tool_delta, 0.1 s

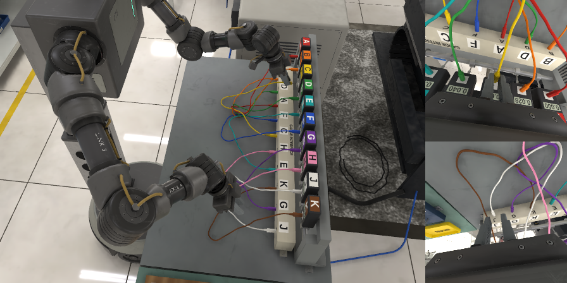R 89 1041 516, 50 86 -6, 11 0 99, 22. L 287 999 1021, 49 87 -7, 13 0 99, 11. Base. Camera 1178, 0 81 59, 100 -1 0

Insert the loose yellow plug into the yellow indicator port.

R500500500 L500501501500500500489 B500500500
